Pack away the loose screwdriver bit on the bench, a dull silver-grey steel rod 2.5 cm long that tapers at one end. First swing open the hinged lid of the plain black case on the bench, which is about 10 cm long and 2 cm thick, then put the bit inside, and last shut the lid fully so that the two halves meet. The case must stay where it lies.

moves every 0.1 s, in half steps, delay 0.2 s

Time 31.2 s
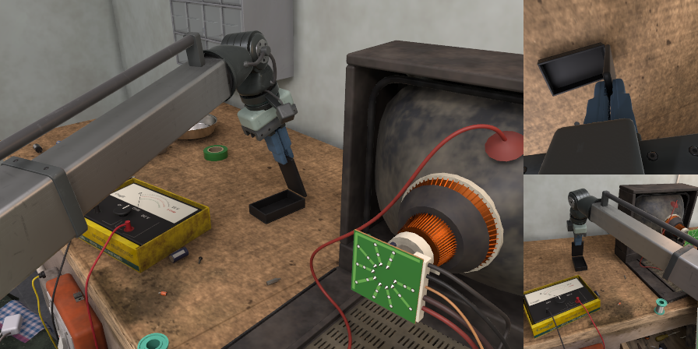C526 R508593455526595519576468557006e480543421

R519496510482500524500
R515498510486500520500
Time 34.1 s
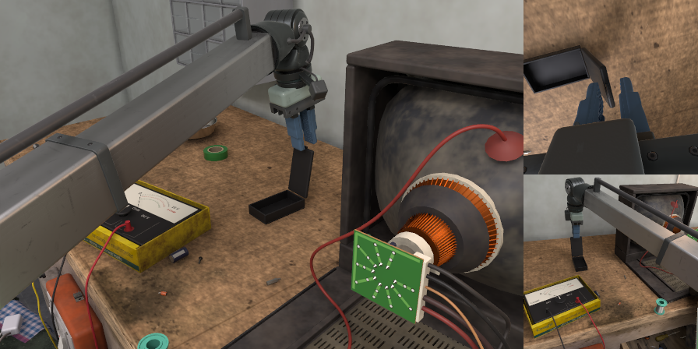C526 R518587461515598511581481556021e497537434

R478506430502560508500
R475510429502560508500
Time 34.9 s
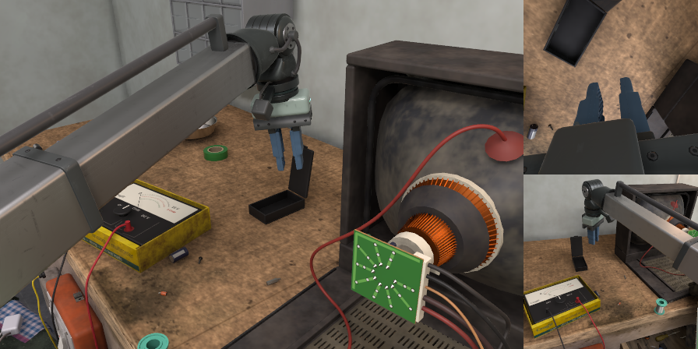C526 R509589434512599502597489480021e490536413

R474536423502560508500
R476536422502560508500
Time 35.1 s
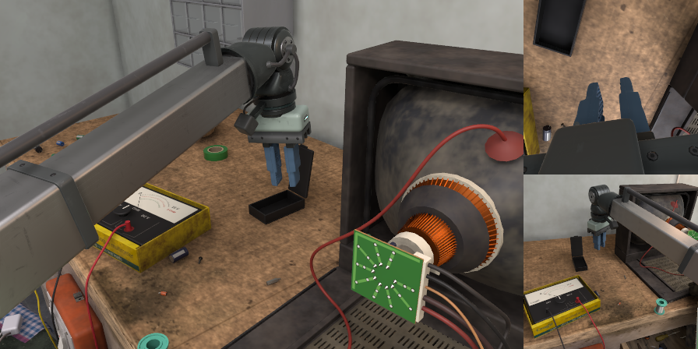C526 R507593425510600501591492458021e489540406

R479538415502560508500
R482538413502558508500
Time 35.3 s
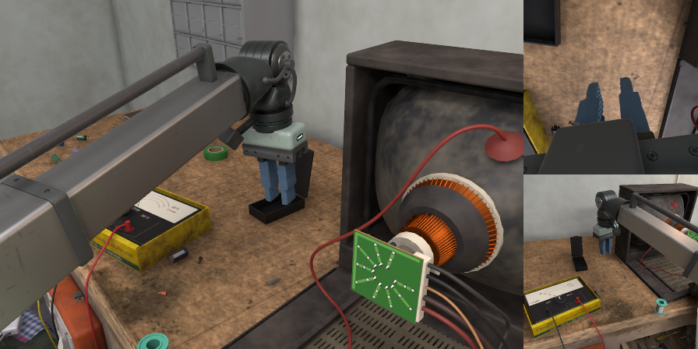C526 R504597417507600500580495440021e487543399

R486534416502552508500
R490530427501542506500
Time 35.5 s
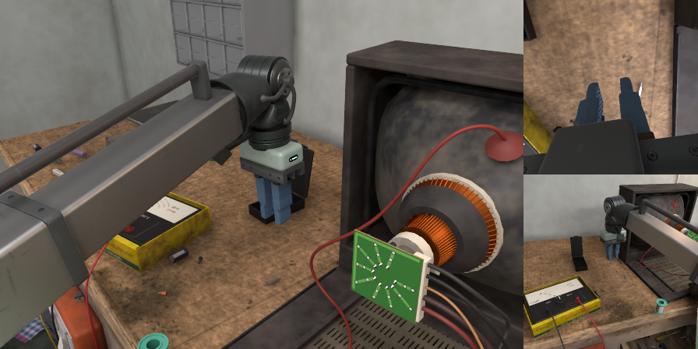C526 R502601409504600500565497424021e486547391

R495522447500530504500
R497512467499518503500
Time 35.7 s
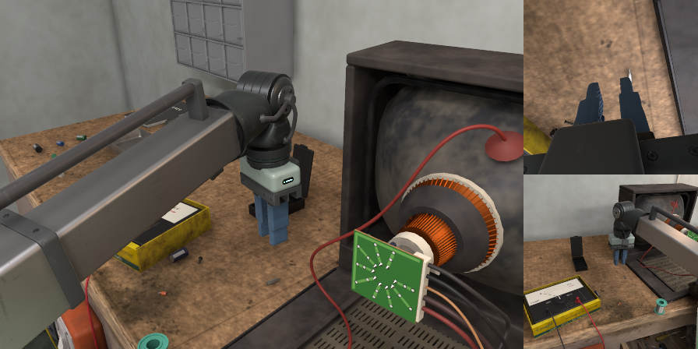C526 R501605400501600500551500414021e486550382

R498504485
R500502496500502500500
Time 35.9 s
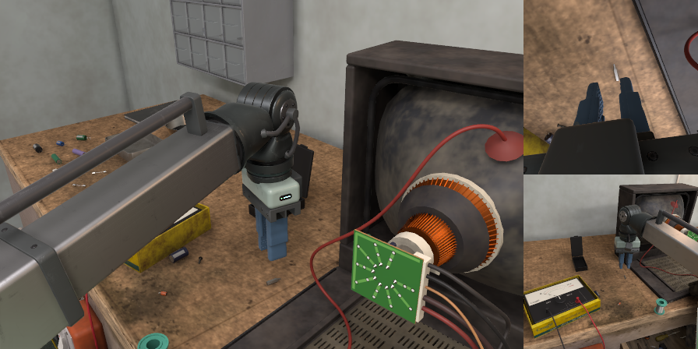C526 R500607395500600500542500409021e486553376

hold
hold
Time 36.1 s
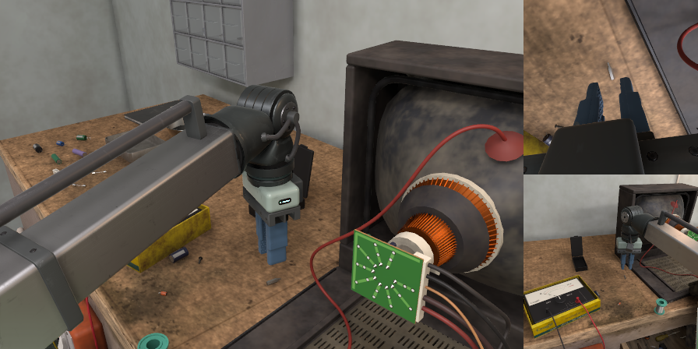C526 R500607394500600500540500409021e486553374

R500508500500498500500
R500518500500494500500
R500532500500490500500
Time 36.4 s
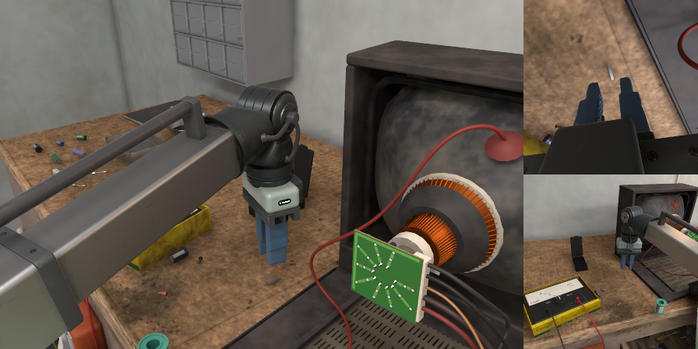C526 R500607394500600500540500408021e486553374

R500542500500488500500
R500542500500492500500
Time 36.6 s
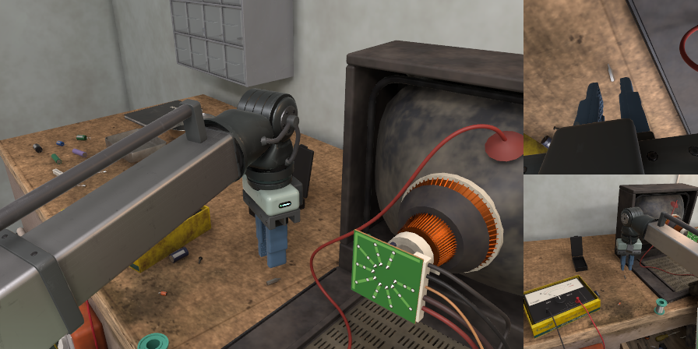C526 R500609394500600500542500409021e486555374

R500534500500494500500
R500524500
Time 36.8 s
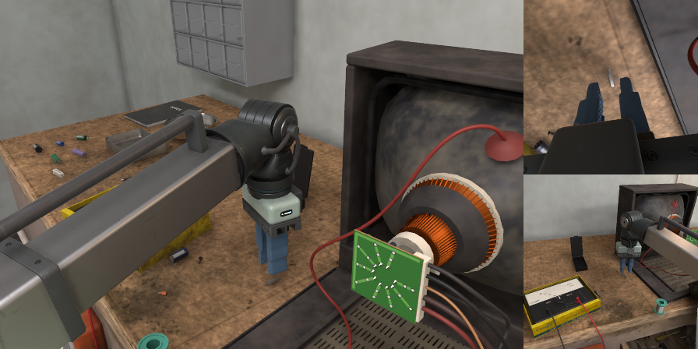C526 R500613394500600500545500411021e486558374

R500522500
R500512500
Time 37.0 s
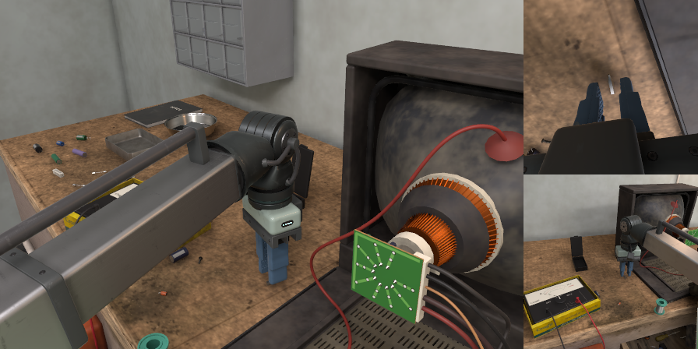C526 R500617394500600500547500412021e486562374

hold
hold
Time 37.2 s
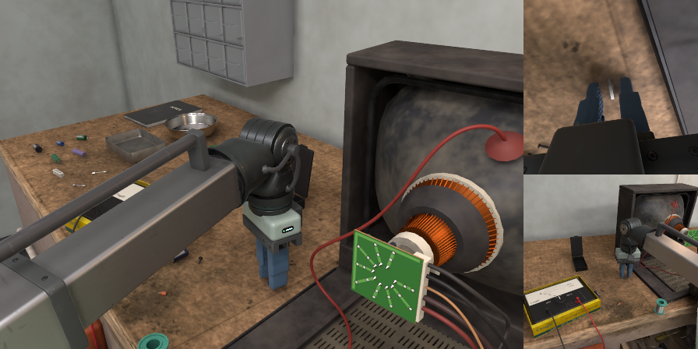C526 R500619394500600500548500412021e486564374

R500500500500500500485
hold
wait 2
